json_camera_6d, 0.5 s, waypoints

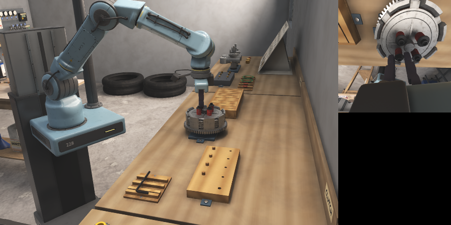R 113 -40 1100, 5 93 36, -6 36 -93, 19. Base. Camera 460, -5 -93 -35
{"arm": {"position": [0.113, -0.040, 1.100], "rotation": [0.997, -0.023, -0.077, -0.063, 0.359, -0.931], "gripper": 0.019}, "base": [0.000, 0.000, 0.000]}

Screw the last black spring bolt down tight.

{"arm": {"position": [0.118, -0.038, 1.098], "rotation": [0.725, 0.208, -0.657, -0.687, 0.293, -0.665], "gripper": 0.000}, "base": [0.000, 0.000, 0.000]}
